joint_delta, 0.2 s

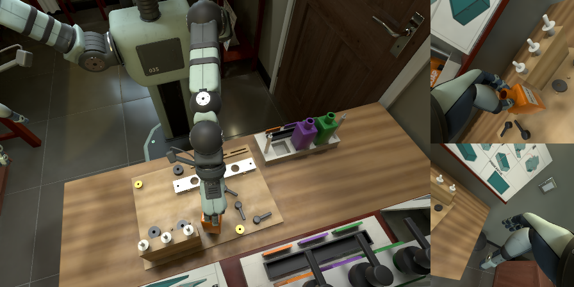R joints 170 36 40 89 77 -27 -37, 476 -331 1137, 1 1 -100, 96 -29 0, 81, tips 13 -10 103, 18 89 104, 3 90 105, -11 90 102. L joints 133 -17 7 62 0 -33 11, 668 19 943, -1 0 -100, -99 15 1, 18, tips 12 -23 104, 20 -53 105, 5 -55 105, -8 -34 49. Torso joints 597. Base. Camera 852 -3 1536, -52 12 -84, 28 96 -3

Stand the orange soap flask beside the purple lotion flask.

R500499501501500500501500 L533540493522455488452485t501488497i499507498m500505498r500500499 B500500500
